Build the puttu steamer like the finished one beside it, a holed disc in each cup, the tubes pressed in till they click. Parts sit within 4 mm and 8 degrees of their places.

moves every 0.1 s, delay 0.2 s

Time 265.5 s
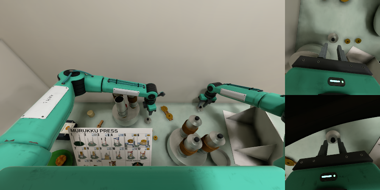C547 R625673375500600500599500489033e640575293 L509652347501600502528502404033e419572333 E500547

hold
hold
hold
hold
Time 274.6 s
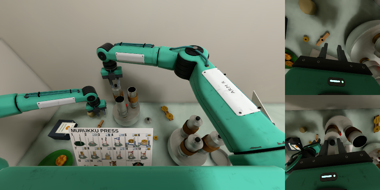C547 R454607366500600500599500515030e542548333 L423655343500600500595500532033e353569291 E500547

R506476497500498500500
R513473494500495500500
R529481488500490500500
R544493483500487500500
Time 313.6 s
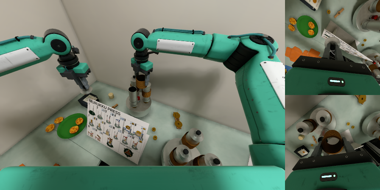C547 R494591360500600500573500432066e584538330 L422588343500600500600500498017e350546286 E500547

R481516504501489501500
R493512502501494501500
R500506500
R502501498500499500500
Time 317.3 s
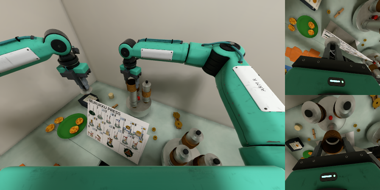C547 R481603364500600499586500448066e569545334 L422588343500600500600500498017e350546286 E500547

R502504499
R502504499
R501504498
R501504498
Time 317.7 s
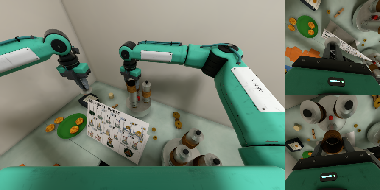C547 R481605364500600499586500449066e569546334 L422588343500600500600500498017e350546286 E500547

R501504499
R501502499
hold
hold
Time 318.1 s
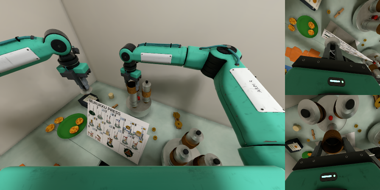C547 R481607364500600499586500448066e569547334 L422588343500600500600500498017e350546286 E500547

R501505499
R501513499e498507501
R501526499e499512501
R501535498e497517502
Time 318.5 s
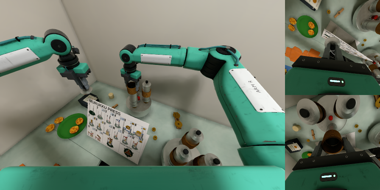C547 R481610364500600499586500448067e569549334 L422588343500600500600500498017e350546286 E500547

R501536498
R501532499
R501523499
R501514499
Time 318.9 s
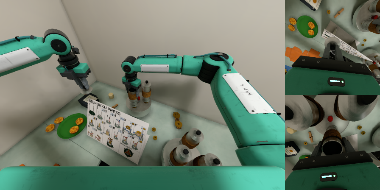C547 R481624364500600499586500448066e569554335 L422588343500600500600500498017e350546286 E500547

R501506499
hold
R501499498
hold
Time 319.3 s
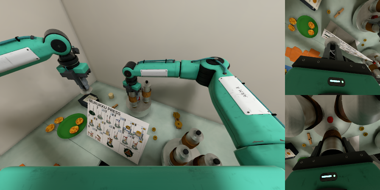C547 R481629364500600499586500448066e568559335 L422588343500600500600500498017e350546286 E500547

hold
R501499499500500501514
hold
R501499499500500500500
hold
R501498499
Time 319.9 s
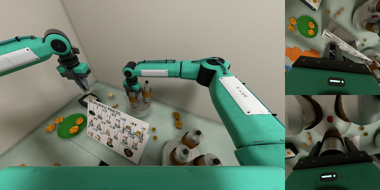C547 R481629364499600499586500448080e569559335 L422588343500600500600500498017e350546286 E500547

R502492499
R502482499
R501468499e500482499
R501457499 L502499499
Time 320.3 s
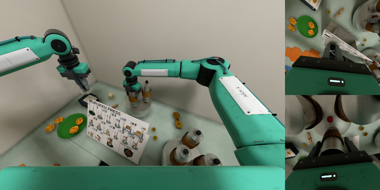C547 R481628364499600499586500448080e569558335 L422588343500600500600500498017e350546286 E500547

R502452498 L506499500
R507456497 L513499503
R522467494 L525499507
R538480489e534488493 L535500511
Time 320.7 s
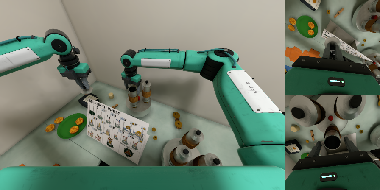C547 R481611364499600499586500449080e570549334 L423588343500600500600500498017e351546287 E500547

R549490486e544493490 L543500514
R553496483500500500503e549498487 L546500515
R554500482e549500484 L546501515
R553502482 L545501514
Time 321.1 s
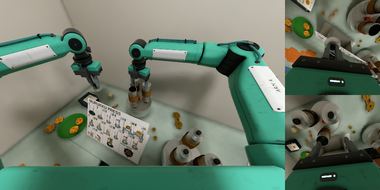C547 R498601359499600499586501448080e590543329 L439589349500600500600500498017e363543302 E500547

R553503483 L545502514
R553503483500500499500 L546502515e539497529
R554504483 L546504515e541497527
R553504483 L544507515e540500524
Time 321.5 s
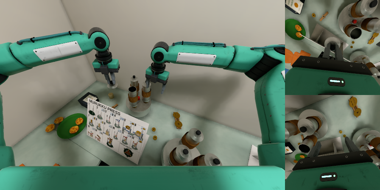C547 R521602352499600500586501448083e612545319 L459590356500600500600500498017e379541316 E500547

R550503484 L539513513e535504520
R544502486 L531516510
R532501489 L518515505
R519501493 L506512501
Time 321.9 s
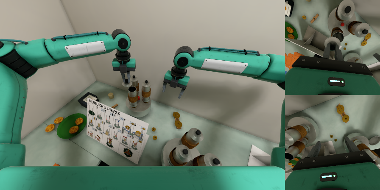C547 R541604346499600500586501448083e627546308 L475593363499600500600501498017e391541323 E500547

R507500496 L499506500
L498501499
hold
hold
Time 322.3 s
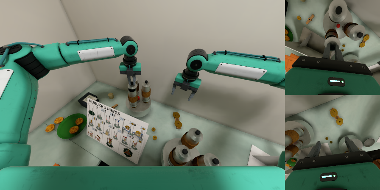C547 R552605343499600500586500448083e634548300 L481599364500600500600500498017e396544326 E500547

hold
hold
R498498499
L498499499
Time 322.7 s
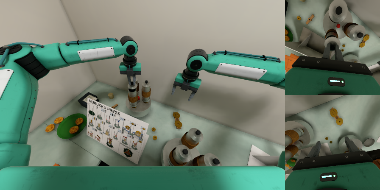C547 R552605343500600500586500448083e635548300 L481599364500600500600500498017e396544326 E500547

R498499499
hold
hold
hold
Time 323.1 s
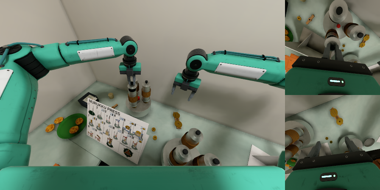C547 R551604343500600500586500448083e634548301 L481599364500600500600500498017e396544326 E500547

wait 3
L498505498
L497511498500500499500
L497510498
L498505499
L499503499
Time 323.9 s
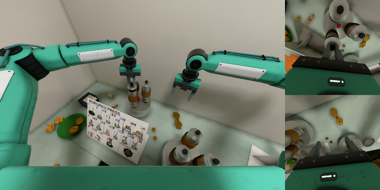C547 R551604343500600500586500448083e634548301 L480602364500600500600500498017e395546326 E500547

L500503499
L499504499
L499504499
L499504499
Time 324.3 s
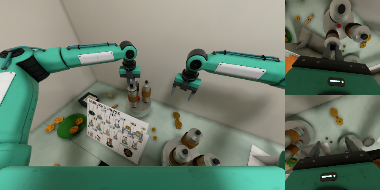C547 R551604343500600500586500448083e634548301 L480604364500600500600500498017e395547326 E500547

L499503499
hold
hold
L500500498500500500514
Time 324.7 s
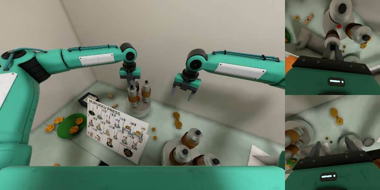C547 R551604343500600500586500448083e634548301 L480606364501600500600499498017e395548326 E500547

hold
L499500499
hold
L499495499
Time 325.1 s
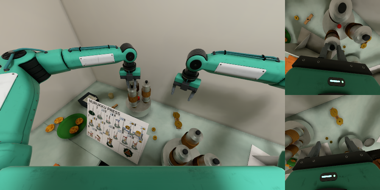C547 R551604343500600500586500448083e634548301 L480606364501600500600499498031e395548326 E500547

L499488499
L497481498500500500504
L493475496e496487496
L482478492500500500513e488487492
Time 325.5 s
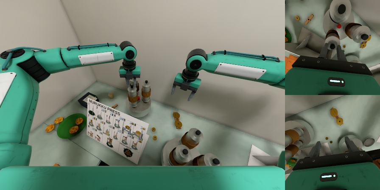C547 R551604343500600500586500448083e634548301 L480603364500600500600500498032e395547326 E500547

L467487487
L455498483500500500514
L449505481
L449509481500500500514
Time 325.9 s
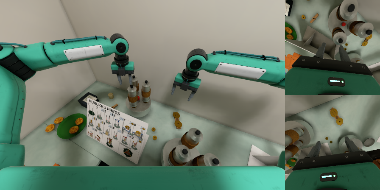C547 R551604343500600500586500448083e634548301 L466596359500600500600500498062e382543319 E500547

L451511481e461508470
L452512480499500501509e463508468
L451512481e465510466
L453512482e467509464
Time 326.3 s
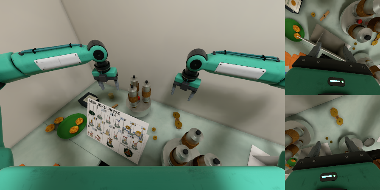C547 R551604343500600500586500448083e635548301 L447600352501600500600499498084e368547308 E500547

L455511482
L464508485
L476505490
L488503495
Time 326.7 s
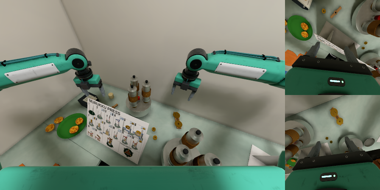C547 R551604343500600500586500448083e635548301 L426606344500600500600500498085e351551289 E500547

L496501498
hold
hold
hold
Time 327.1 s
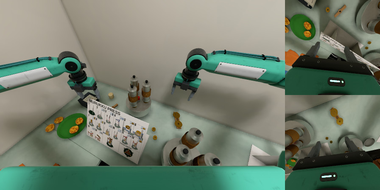C547 R551604343500600500586500448083e634548301 L422607343500600500600500498085e349552286 E500547

hold
hold
L502499499
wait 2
L500499499
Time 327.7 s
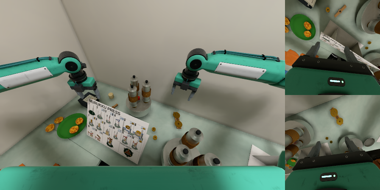C547 R551604343500600500586500448083e635548301 L422607343500600500600500498085e349552286 E500547

hold
hold
hold
hold
